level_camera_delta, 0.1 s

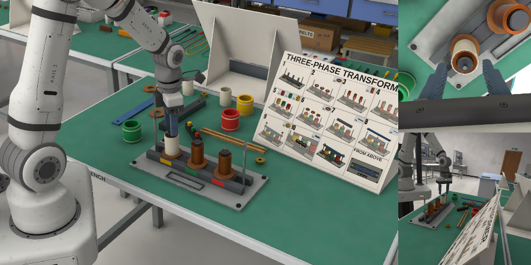R -82 693 1157, 0 100 0, 33 0 -94, 49. Base. Camera 1620, 0 52 85, 100 0 0

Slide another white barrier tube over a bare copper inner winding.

R499481500
